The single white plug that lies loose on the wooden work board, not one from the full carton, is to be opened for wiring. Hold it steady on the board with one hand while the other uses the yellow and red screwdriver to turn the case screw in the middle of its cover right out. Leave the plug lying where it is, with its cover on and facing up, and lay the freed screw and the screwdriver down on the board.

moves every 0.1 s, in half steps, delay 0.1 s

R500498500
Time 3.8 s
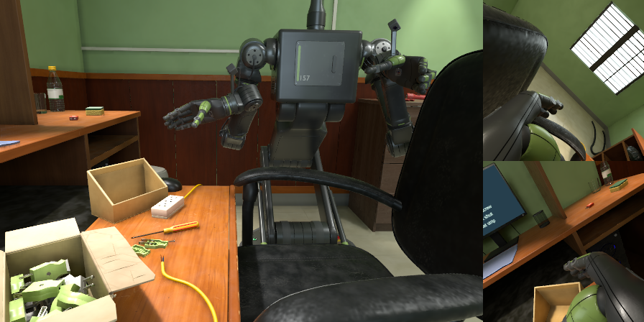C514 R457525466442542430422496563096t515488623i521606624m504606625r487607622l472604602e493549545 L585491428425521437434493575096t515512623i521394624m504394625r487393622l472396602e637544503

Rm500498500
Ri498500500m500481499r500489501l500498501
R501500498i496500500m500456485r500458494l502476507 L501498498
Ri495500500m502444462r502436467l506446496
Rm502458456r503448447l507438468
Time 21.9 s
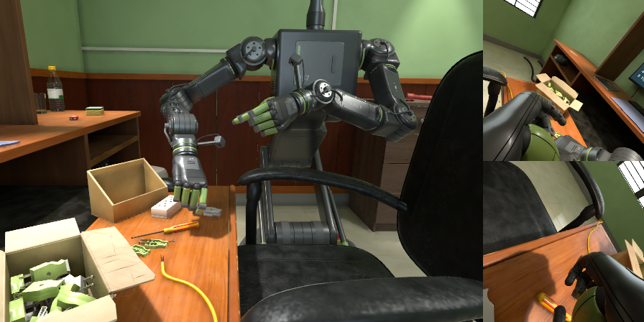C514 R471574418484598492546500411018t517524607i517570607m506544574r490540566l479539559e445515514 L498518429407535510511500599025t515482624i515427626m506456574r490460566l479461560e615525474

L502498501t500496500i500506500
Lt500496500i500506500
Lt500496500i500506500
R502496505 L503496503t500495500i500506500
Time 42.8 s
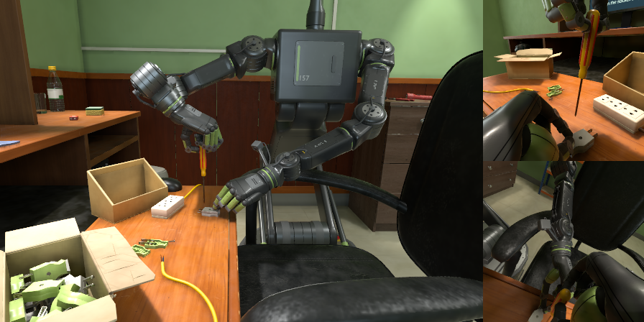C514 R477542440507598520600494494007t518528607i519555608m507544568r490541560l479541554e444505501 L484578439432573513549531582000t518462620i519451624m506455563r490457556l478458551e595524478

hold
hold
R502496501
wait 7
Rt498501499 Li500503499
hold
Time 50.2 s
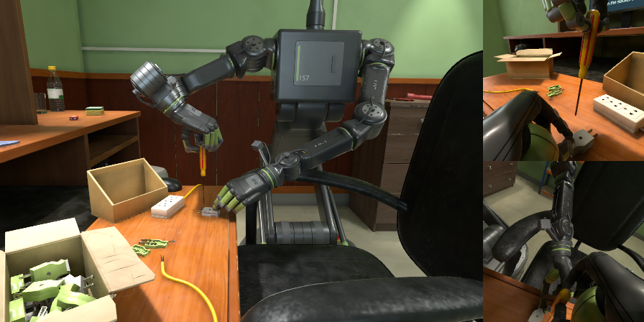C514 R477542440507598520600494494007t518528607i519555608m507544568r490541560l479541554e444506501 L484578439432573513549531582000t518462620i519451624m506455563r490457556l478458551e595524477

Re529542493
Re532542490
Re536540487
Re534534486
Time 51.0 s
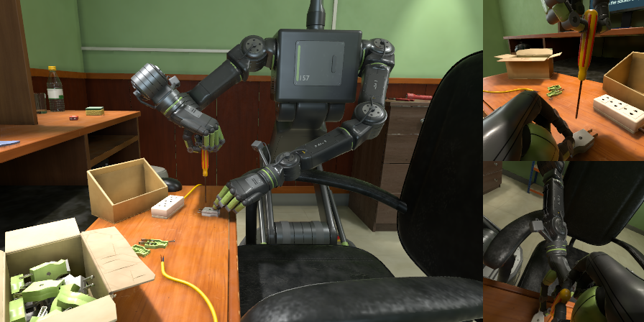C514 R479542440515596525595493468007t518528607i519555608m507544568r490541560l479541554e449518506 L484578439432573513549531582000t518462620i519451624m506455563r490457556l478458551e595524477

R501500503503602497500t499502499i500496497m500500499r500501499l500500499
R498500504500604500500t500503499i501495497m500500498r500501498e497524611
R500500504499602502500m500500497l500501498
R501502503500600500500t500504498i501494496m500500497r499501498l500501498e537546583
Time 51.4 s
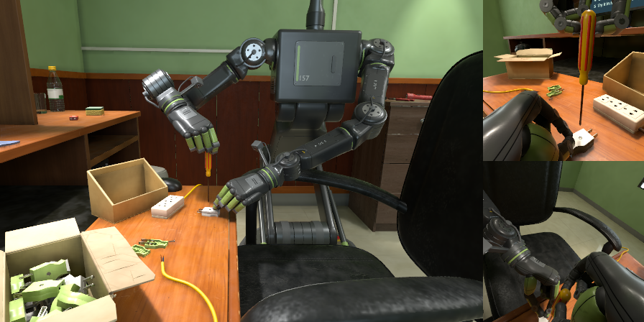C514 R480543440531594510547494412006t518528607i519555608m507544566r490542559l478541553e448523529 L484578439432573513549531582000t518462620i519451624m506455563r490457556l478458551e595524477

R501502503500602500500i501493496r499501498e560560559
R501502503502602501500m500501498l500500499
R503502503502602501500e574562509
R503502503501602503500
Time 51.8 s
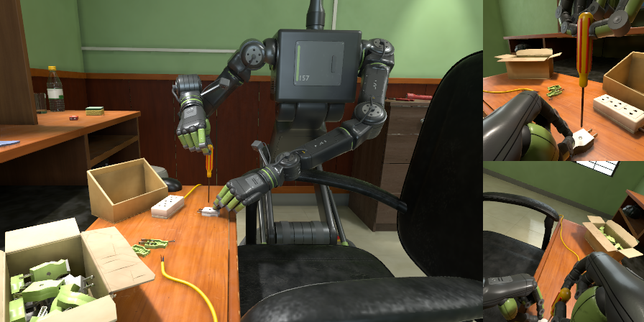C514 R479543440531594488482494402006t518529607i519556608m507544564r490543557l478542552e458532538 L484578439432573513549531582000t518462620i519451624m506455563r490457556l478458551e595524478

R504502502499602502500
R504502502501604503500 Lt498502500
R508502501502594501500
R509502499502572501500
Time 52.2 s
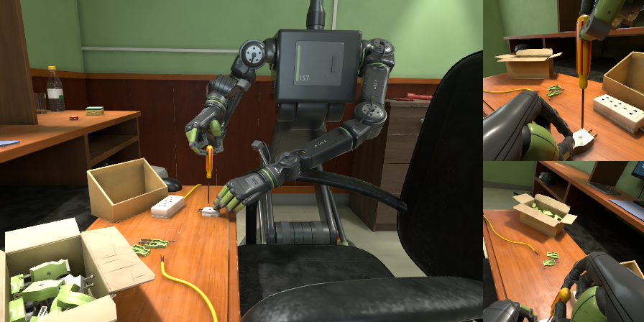C514 R478544440514594469419493442006t518529607i519556608m507545563r489543557l478542552e477545530 L484578439432573513549531582000t518462620i519451624m506455563r490457556l478458551e595524478

R506504500502546501500
R504506500502522501500
Rt499501499i501495497r500500499
Rt499499499i501496498m500500501r501500500l501500500
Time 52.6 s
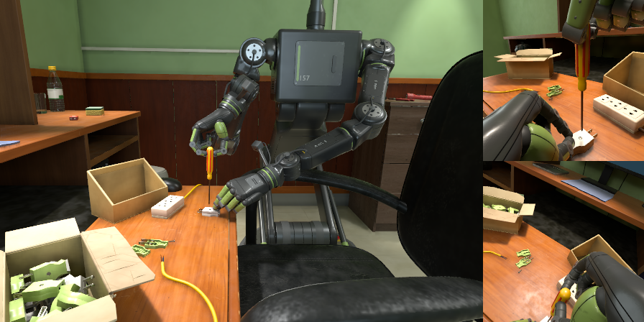C514 R479545440502594466403493477006t518529607i519556608m507545563r489543557l478542552e487548521 L484578439432573513549531582000t518463620i519451624m506455563r490457556l478458551e595524478

Rm500499502r500499501l501499501 Lt498501501
Ri500496497m500499503r500499502l501499502
Rm500499503r500499502
hold
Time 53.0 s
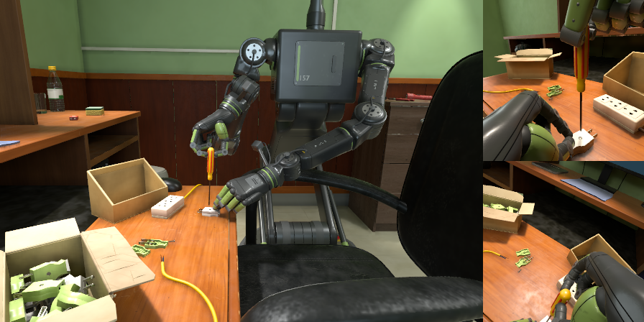C514 R479545440502594466403493477007t517528607i519555608m507544565r490542558l478541552e487548521 L484578439432573513549531582000t518463620i519451624m506455563r490457556l478458551e595524478

hold
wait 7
R504504500
R507508499
R507508499
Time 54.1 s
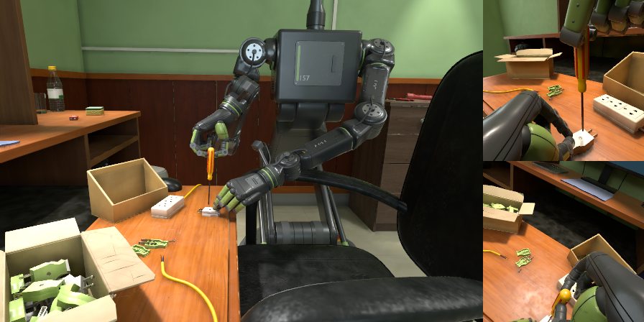C514 R479546440502594467403493476007t517528607i519555607m507544566r490542559l479541553e488548522 L484578439432573513549531582000t518463620i519451624m506455563r490457556l478458551e595524478

R503506499
R500504500
R502504501
R502504501
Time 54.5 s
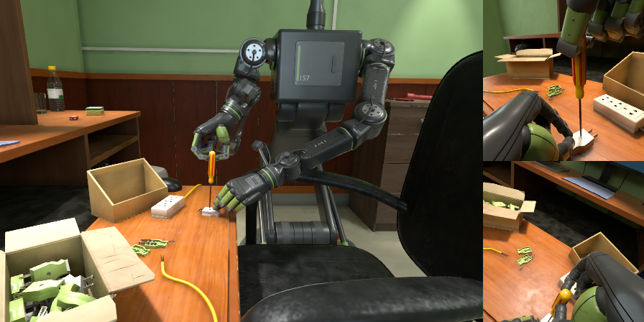C514 R480548440502594467403493476007t517528607i519555607m507544566r490542559l479541553e488549522 L484578439432573513549531582000t518463620i519451624m506455563r490457556l478458551e595524478

R502502501
hold
hold
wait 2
R500504500
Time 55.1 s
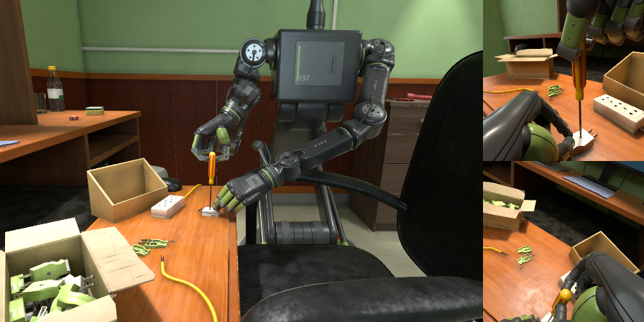C514 R480548440502594467403493476007t517528606i519555607m507544566r490542559l479541553e488549523 L484578439432573513549531582000t518463620i519451624m506455563r490457556l478458551e595524478

R500506500
Rt499502499i500497499m500500501r500500501l500500501
R502504501502498501500
R502502501502486501500t500503499i501496499m500500499r500501499l500500499
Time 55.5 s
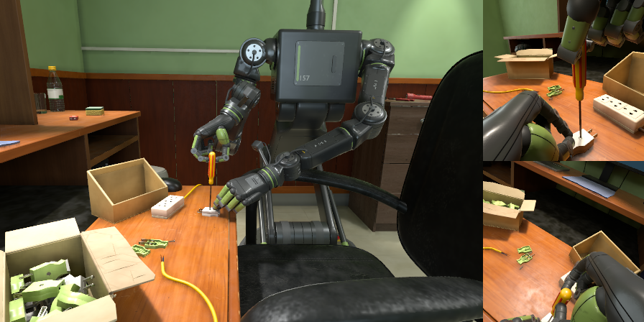C514 R480549440502594467403493476006t517528606i519555607m507544567r490542559l478540554e488549523 L484578439432573513549531582000t518462620i519451624m506455563r490457556l478458551e595524478

R502502501500472500500i501495498m500501498l500501498e467492527
R500502500500454500500t499503499i501494497m500500497r500501497
R498502499501436498500t499504498i501493496m500501498l500501498
R498504499501418498500i501494497m500501498
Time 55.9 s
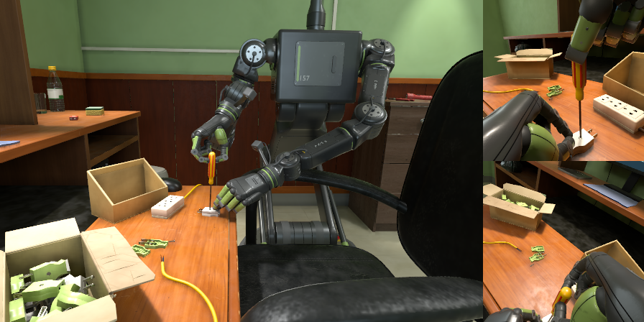C514 R480549439510594468412493452006t518529607i519556608m507544565r490543557l478541552e482547528 L484578439432573513549531582000t518462620i519451624m506455563r490457556l478458551e595524477

R500504500500406500500
R499504502500400500500
R500502500501398498500
R501502498501398498500
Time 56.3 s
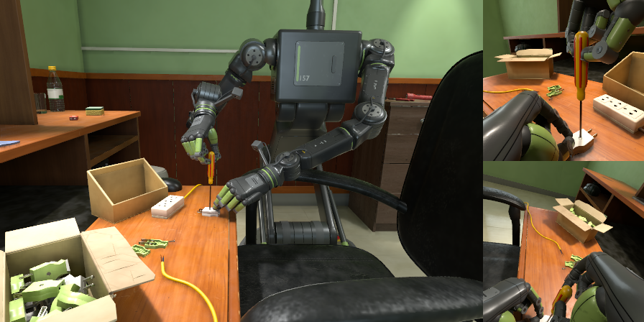C514 R480549440529595486473494404006t519530607i519556608m507545563r490543556l478542551e456530541 L484578439433573513549531582000t517462620i519451624m506455563r490457556l478458551e595524477

R501502498499398497500e423418471
R499500497499400497500
R500500496499398497500e470462421
R502500496499398497500t497502498r499501499
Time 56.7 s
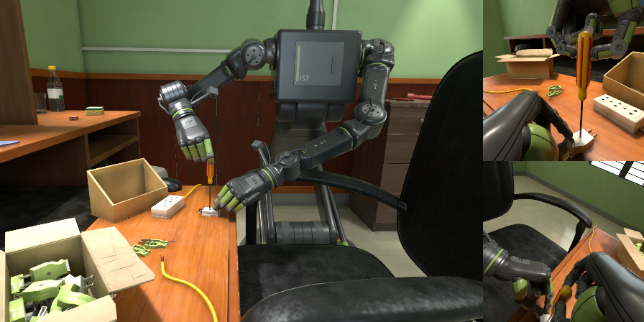C514 R480549440532595507537495407006t519530607i519556608m507545563r490543556l478542551e445518534 L484578439433573513549531582000t517462620i519451624m506455563r490457556l478458551e595524477

R503500497499398497500
R503500499498398499500
R504500500500398500500
R504500500501398498500
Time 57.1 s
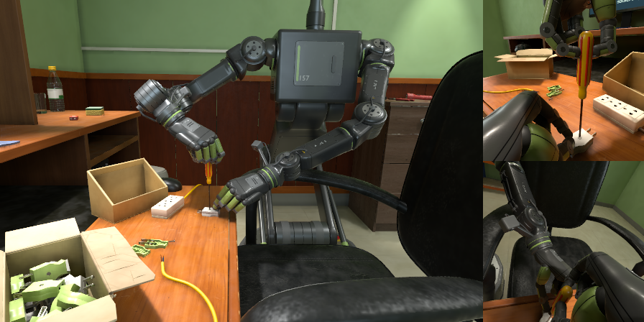C514 R480549441519594527590494457006t518529606i519556608m507545563r490543556l478542551e445515512 L484578439432573513549531582000t517463620i519451624m506455563r490457556l478458551e595524477

R504500500501398498500e537472394
R504500502500412500500e523458419
R501500503500424500500e516454435
R503500503500430500500e512448444
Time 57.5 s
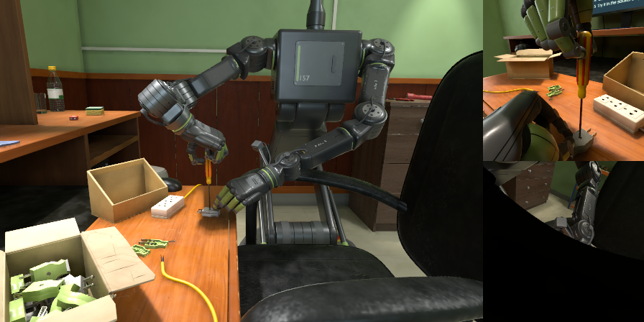C514 R480549441498594533597493525006t518529606i519556608m507545563r489543556l478542551e452510490 L484578439432573513549531582000t518463620i519451624m506455563r490457556l478458551e595524478

R502500501500432500500e511438448
R501500503500432500500e512436451
R501500503500432500500e516444457
R501500503500432500500e517450464
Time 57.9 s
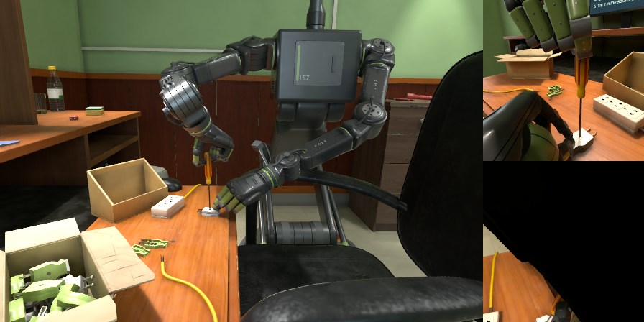C514 R480549441480594526567493574006t518529607i519556608m507545563r489543556l478542551e456494476 L484578439432573513549531582000t518463620i519451624m506455563r490457556l478458551e595524478

R501498503500436500500e517458470
R501498503500448500500e513472479
R503500503500464500500
R503500503500482500500t499501499i501494497
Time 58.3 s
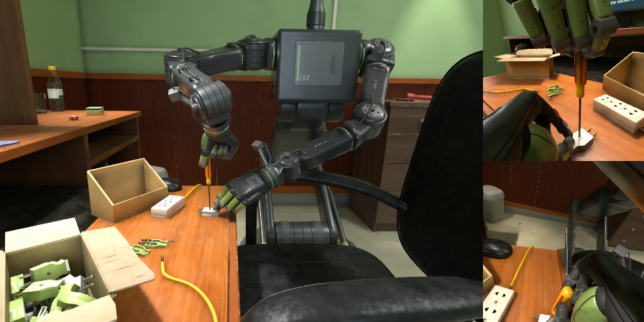C514 R479549440472594517534493594006t516529606i519556608m507545563r489543556l478542551e458488471 L484578439432573513549531582000t518463620i519451624m506455563r490457556l478458551e595524478

R501498503e502492496
R500490500t499502499i501493497e499488497
R502484501e499488497
R501480503t500500499i501496498r500499501l501500501e496486500
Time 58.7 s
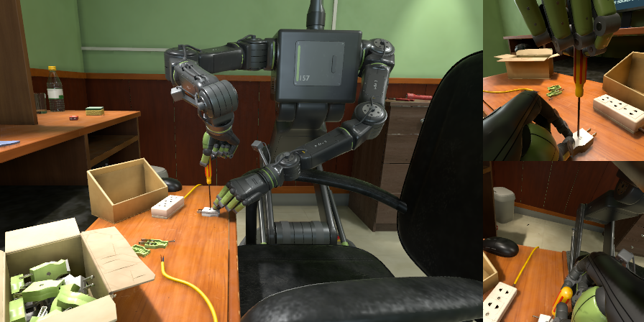C514 R479549440471594516531493595006t516529607i519556608m507545563r489543556l478542551e459486471 L484578439432573513549531582000t518463620i519451624m506455563r490457556l478458551e595524477

R503482503499508502500m500499502r500499502l501499502e496484500
R510488506494536508500t501500499m500499503r500499503
R517490507490568513500l501499502
R513496501494592510500m500500502
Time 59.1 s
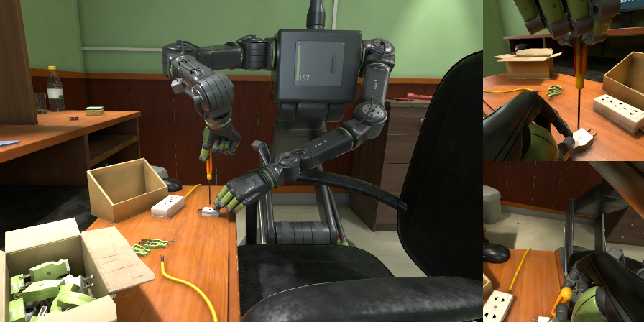C514 R481546441471594519548497587006t516528606i519555608m507544565r490542558l478541553e457484472 L484578439432573513549531582000t518463620i519451624m506455563r490457556l478458551e595524477

R505498493498606504500
R499498491500610500500t500502499e453498550
R498498490500610500500i501496498m500500499r500500499l500500499e447492567
R495496491499612502500t500503499i501495497m500500498r500500498l500501499e441490584
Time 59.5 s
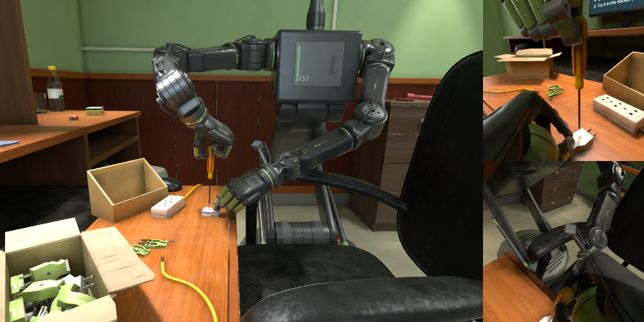C514 R482546440489593535596500528006t517528607i519555608m507544567r490542559l479540554e449484481 L484578439432573513549531582000t518462620i519451624m506455563r490457556l478458551e595524477

R492496492497612501500t500503498m500500497r500501498l500501498e441484595
R491498496497610501500t500504498i500494496r500501498
R490500498498610499500i501493496
R491498501498604499500i501493496m500501499
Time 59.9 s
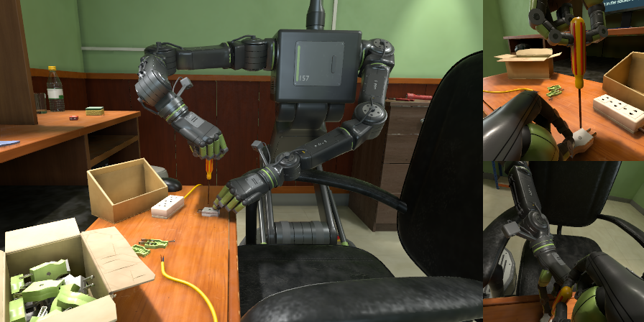C514 R481546438521593530580501439006t517529607i519556608m507544564r490543557l478541552e435480506 L484578439432573513549531582000t518463620i519451624m506455563r490457556l478458551e595524477

R490498502499598502500r500500499
R494498504499582502500
R497496503498562499500 L504502502
R498498504498552499500
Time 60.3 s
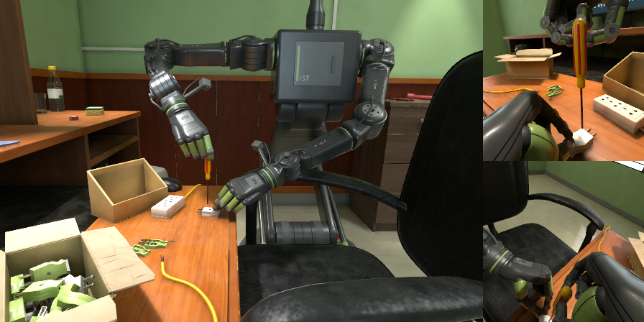C514 R480545438533593513535501406006t517530607i518556608m507545563r490543556l478541551e432476519 L484578439432573513549531582000t518462620i519451624m506455563r490457556l478458551e595524477

R498498504500550500500t500502498i501494496
R498498504500548500500t500501498
R498498504500548500500
R498498504502548501500t500500499i501495498
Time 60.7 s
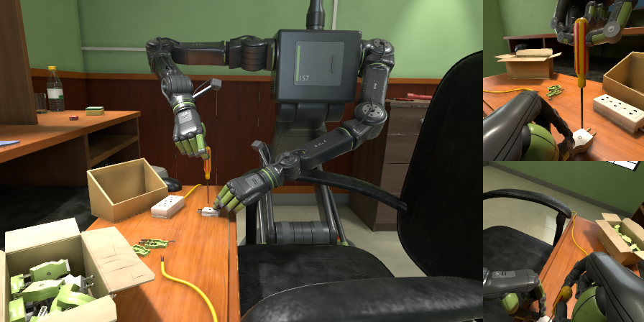C514 R479545438536593500500500400006t517529607i519556608m507545563r490543556l478541551e431473526 L484578439432573513549531582000t518462620i519451624m506455563r490457556l478458551e595524477

R498498504500550500500t500500499m500499502r500500501l500500501
R499498502499550502500t500501499i501495497r500499502
R498498504499558502500t500501499i501496498
R498498506500572500500t500502499i501496497
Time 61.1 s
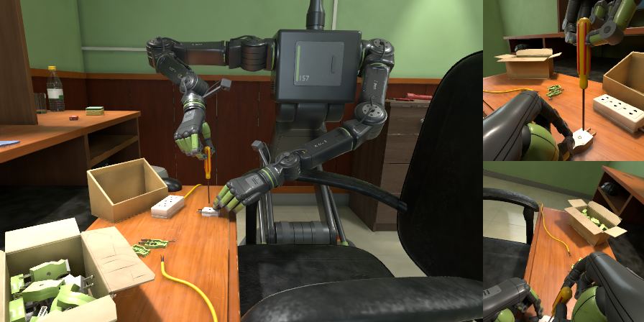C514 R479546439534593488463501407006t517528607i519555608m507544565r490542558l478541552e431473527 L484578439432573513549531582000t518462620i519451624m506455563r490457556l478458551e595524477

R500496506500582500500i501495497l501500500
R501496507499592502500t500503499m500500499r500501499
R503498508499600502500t500504498i501494496r500501498l501500499e523536393
R503500508499588502500m500501498l500500499
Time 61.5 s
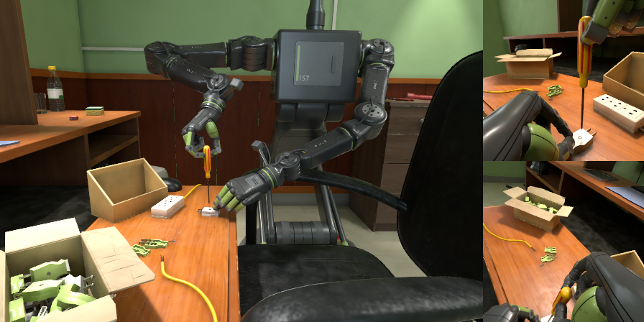C514 R478545440517593467410501456006t517529607i519556608m507544564r490543557l479541552e434480510 L484578439432573513549531582000t518462620i519451624m506455563r490457556l478458551e595524478

R502500505501566503500
R502504505502538501500 Lt498502500
R504504502t500502498i501494497
R502502501t500500499i501495498
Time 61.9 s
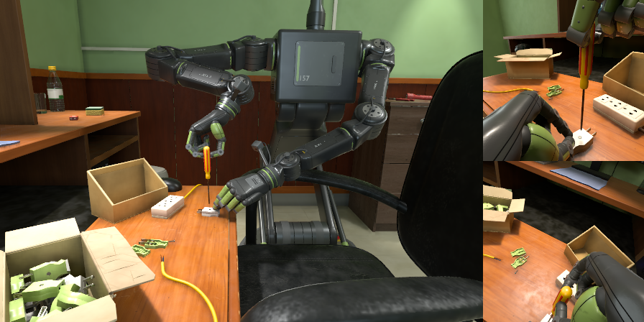C514 R477546440506593464401500486006t517530607i519556608m507545563r490543556l478541551e438484499 L484578439432573513549531582000t518462620i519451624m506455563r490457556l478458551e595524478

R501500503502500501500t500499499i501496498m500499502r500500501l501500501
Rm500499503r500499502l501499502
Rm500499503
Rm500500502r500499502
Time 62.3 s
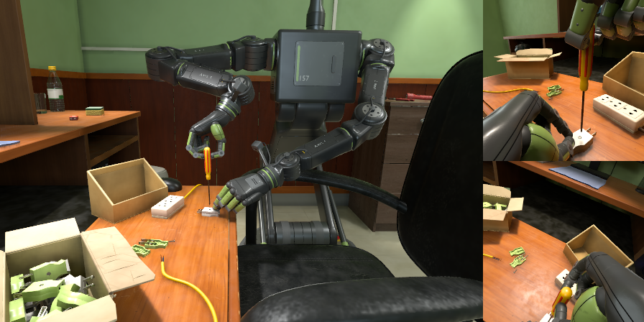C514 R477546440505593464401500486007t517528607i519555608m507544566r490542558l479540553e438484499 L484578439432573513549531582000t518463620i519451624m506455563r490457556l478458551e595524478

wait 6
Lt498501501
R501500498
R501504498
R501506498
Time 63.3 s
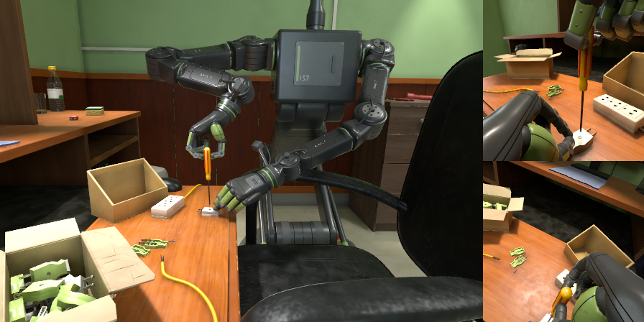C514 R477547440505593464401500486007t517528607i519555608m507544566r490541559l479540553e438484499 L484578439432573513549531582000t518462620i519451624m506455563r490457556l478458551e595524478

R503506499
R502506501
R502504501
R502502501
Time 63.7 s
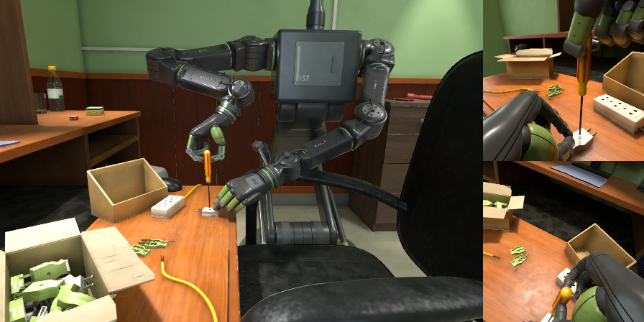C514 R477549440505593464401500486007t517528607i519555608m507544566r490541559l479540553e438485498 L484578439432573513549531582000t518462620i519451624m506455563r490457556l478458551e595524477

R502502501
R502502501
hold
hold
hold
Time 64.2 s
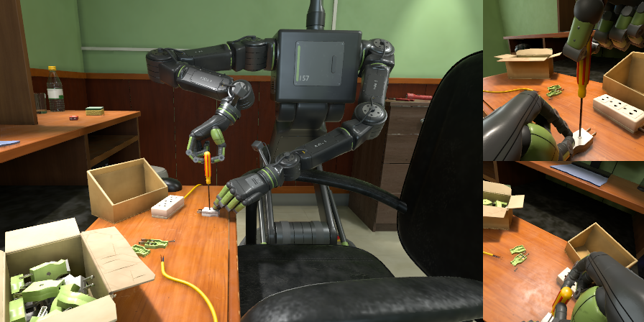C514 R477549440505593464401500486007t517528606i519555607m507544566r490541559l479540553e438485498 L484578439432573513549531582000t518462620i519451624m506455563r490457556l478458551e595524478

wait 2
R502502501
R502504501
Rt500502499m500499501l500500501
R499502502500498500500i500496498
R500502500500486500500t500503499m500500499r500501499l500501500
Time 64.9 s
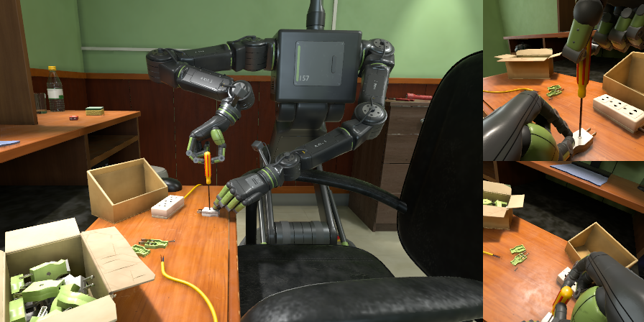C514 R477550440506593464401500486006t517528606i519555607m507544567r490541559l479540554e439486498 L484578439432573513549531582000t518462620i519451624m506455563r490457556l478458551e595524478

R501502498500470500500i501495498m500501498r500501498l500501498
R499502497500452500500t500503499i501494497m500500497
R498504495500438500500t499504498m500501498r500501498
R500504494503420499500m500501498l500501499
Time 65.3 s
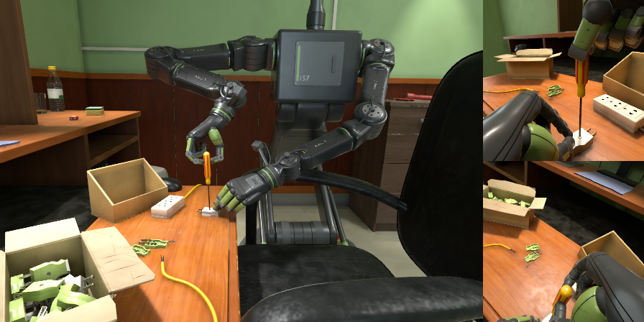C514 R477550439515593467408500460006t519529607i519556608m507544565r490542558l478541552e436483505 L484578439432573513549531582000t518462620i519451624m506455563r490457556l478458551e595524478

R503504493503408499500r499501498
R503502493500410500500t498503498
R504502495500420500500
R504502495500428500500
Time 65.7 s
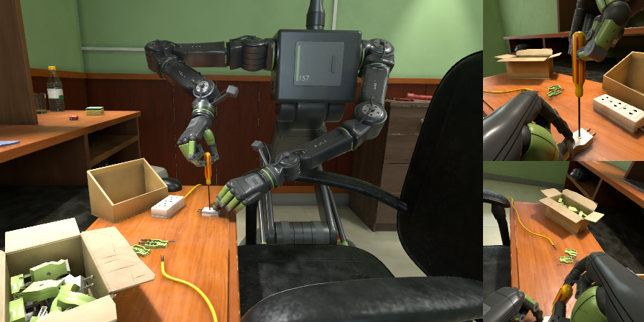C514 R479550438531593483449501414006t519530607i519556608m507545563r490543556l478542551e431476521 L484578440432573513549531582000t518462620i519451624m506455563r490457556l478458551e595524478

R504502495498440499500 Lt498502500
R502502496498450499500
R502502496500456500500
R503502497500456500500
